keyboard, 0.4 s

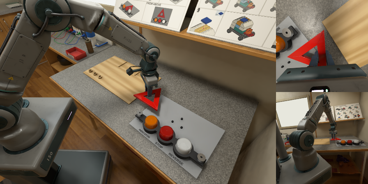R 28 509 537, -1 100 0, -29 0 96, 24. Base. Camera 1355, -3 68 73, 100 5 0

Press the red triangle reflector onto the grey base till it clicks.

> d69 f3 s68 x8
